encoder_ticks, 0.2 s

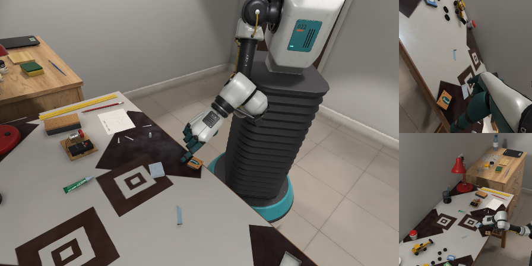R joints 18 1 114 -34 -96 7, 445 -348 75, -17 -37 -92, 88 -47 3, 72, tips 15 -12 123, 15 105 124, 6 44 74, -10 40 66, -21 39 59. Torso joints 257. Camera 962 -333 547, -78 -1 -62, -7 100 7
2253,2064,3349,1660,957,2133,72,15,-12,123,15,105,124,6,44,74,-10,40,66,-21,39,59,257

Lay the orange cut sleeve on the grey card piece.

2258,2046,3351,1653,948,2102,72,15,-12,123,16,106,124,6,44,74,-10,41,66,-21,39,59,257
